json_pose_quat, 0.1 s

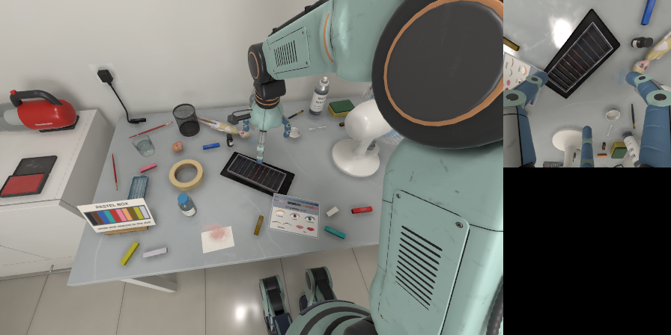R 471 85 147, 5 -1 -100, 93 -37 5, 127, tips 0 -72 147, 62 36 147, -62 36 147. Base. Head -10 56. Camera 53 198 635, 55 -10 -83, -17 -98 0
{"arm": {"position": [0.471, 0.085, 0.147], "rotation": [0.016, 0.827, 0.562, 0.016], "gripper": 0.127, "thumb": [0.000, -0.072, 0.147], "index": [0.062, 0.036, 0.147], "middle": [-0.062, 0.036, 0.147]}, "base": [0.000, 0.000, 0.000], "head": [-0.176, 0.976]}

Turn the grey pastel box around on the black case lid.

{"arm": {"position": [0.470, 0.097, 0.111], "rotation": [0.003, 0.879, 0.476, -0.001]}}
